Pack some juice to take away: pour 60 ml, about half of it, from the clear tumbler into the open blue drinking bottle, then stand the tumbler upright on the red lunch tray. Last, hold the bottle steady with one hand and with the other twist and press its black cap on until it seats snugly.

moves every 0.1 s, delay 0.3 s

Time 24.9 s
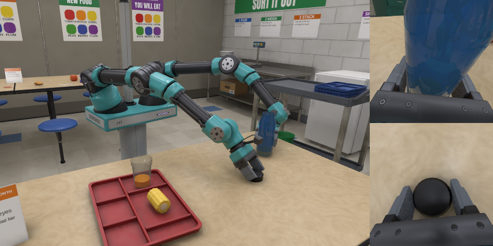C519 R570624462555572458439500421063 L592610512464509407407500536068

R506462512
R508459517500499500500
R510456521500498500500
R510458523500498500500
R511458525501498500500
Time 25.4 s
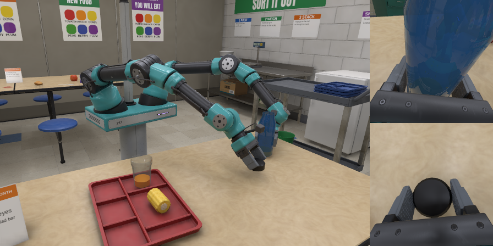C519 R573609467555572458439500420063 L592610512464509407407500536068

R512457526501498500500
R512459526500498500500
R512460527500497500500
R514464530
R517468535500498500500
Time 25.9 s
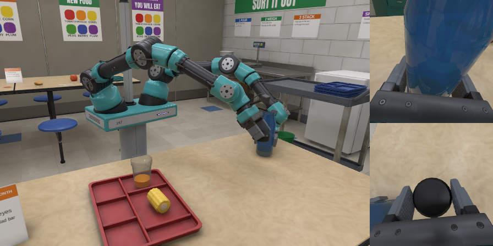C519 R579586480557572460442500418063 L592610512464509407407500536068

R519477540500497500500
R519484542500497500500
R519493542500498500500
R519498539500498500500
R515502531
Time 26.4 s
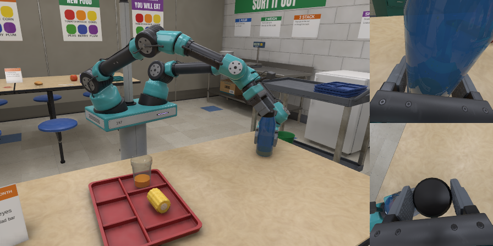C519 R588572500559572463447500416063 L592610512464509407407500536068

R510503522
R505502512
R502500504
hold
hold
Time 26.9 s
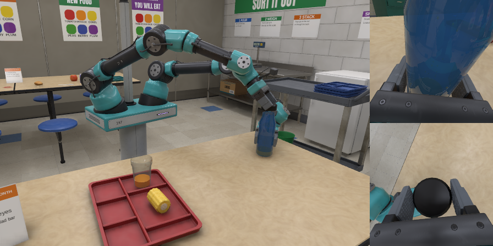C519 R594572514559572464448500415063 L592610512464508407407500536068

R498504500497500495500
R497508501494500491500
R497509502493500490500
R499507501495500492500
R502504499497500495500
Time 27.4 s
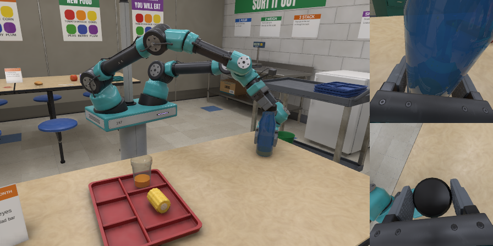C519 R594573514564566461448500415063 L592610512464508407407500536068

R504504498499500499500
R504503498
R502504498501500502500
R501504499503500504500
R501505499504500507500
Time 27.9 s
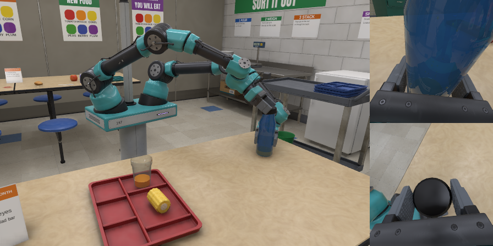C519 R595576514569560458448499414063 L592610512464509407407500536068

R501505499505500508500
R500507500505500507500
R499507501503499505500
R499505501502499503500
hold
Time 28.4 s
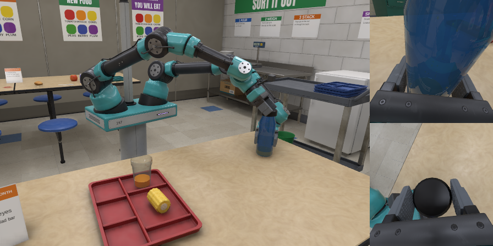C519 R595579514561570463448500415063 L592610512464509407407500536068

hold
R500502500
hold
R500502500500502500500
R499502500500507500500
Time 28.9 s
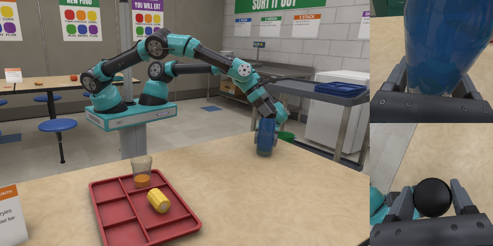C519 R595580514560572464449500414063 L592610512464508407407500536068

R499503499500513501500
R499503499500517501500
R499502499500518500500
R499503499500518500500
R499505499500518500500
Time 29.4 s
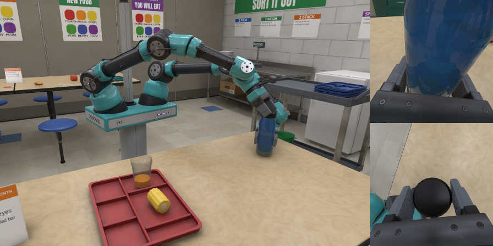C519 R595580514553572455435500424063 L592610512464508407407500536068

R499506500500517500500
R499507500501517501500
R499508500501515501500
R499509500501511500500
R499509500
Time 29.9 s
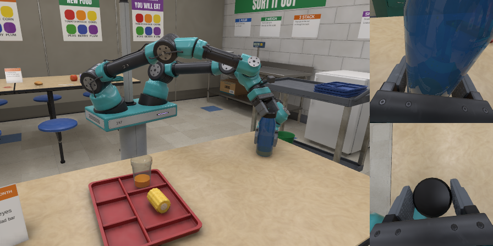C519 R594580513536572441415500447063 L592610512464508407407500536068

hold
R499506500500501501500
R500504500
R500503500
hold
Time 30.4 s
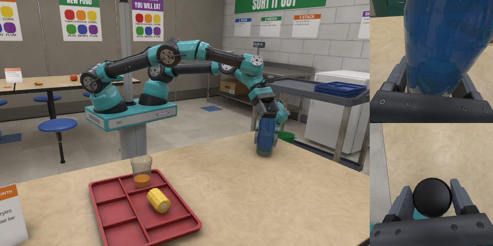C519 R594580513531572437410500456063 L592610512464508407407500536068

hold
R500502500501500500513
R500499500
R501492499
R501484498
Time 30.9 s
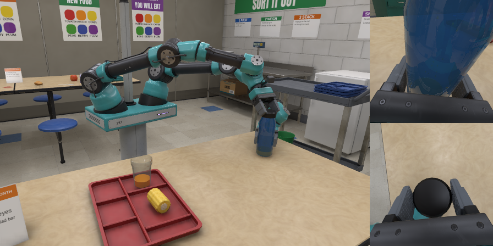C519 R594580513530572438410499456067 L592610512464508407407500536068

R501484497
R501487497
hold
hold
R500500500
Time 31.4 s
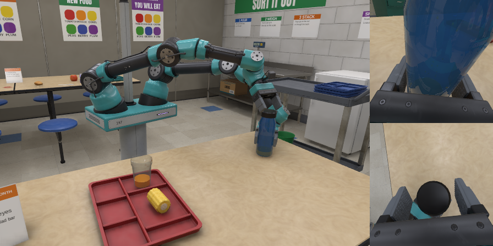C519 R594574512530572438410500456076 L592610512464508407407500536068

R500499500500500500460
R500500500500500499460
R500500500500500499462
hold
R500500500
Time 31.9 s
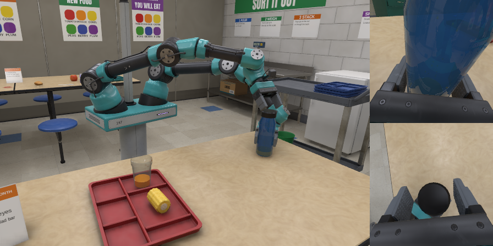C519 R594573512531572438410500456063 L592610512464508407407500536068

hold
hold
hold
R500501500
R500504500
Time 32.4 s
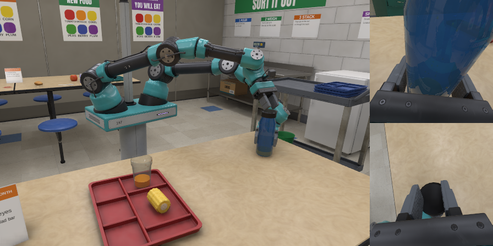C519 R594573512531572438410501456034 L592610512464508407407500536068

R500506500500502501500
R500508500499504500500
R500512500500506500500
R499516499501508500500
R499520499501509501500
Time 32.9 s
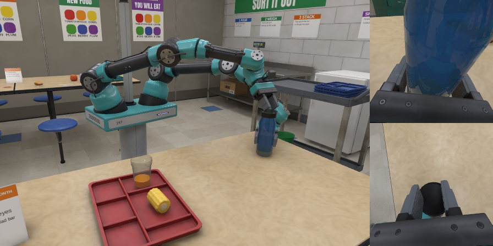C519 R594574512529571436409500459034 L592610512464508407407500536068

R499523499501509501500
R499525500501508501500
R499525500502507501500
R499521500502505501500
R500514500
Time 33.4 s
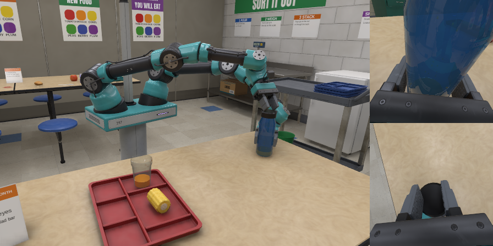C519 R594574512520570432404500472034 L592610512464508407407500536068

R500507500
R500500500
R500497501
hold
R500498500
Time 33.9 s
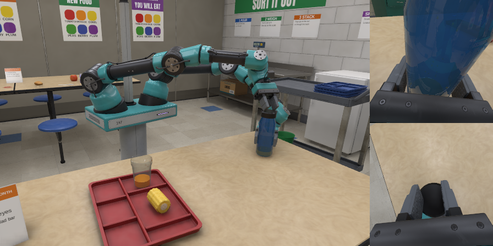C519 R594574512517571432403499475034 L592610512464508407407500536068

hold
hold
R499486500 L500500500500500500526
R497472500500500500540
R486464498500500500540
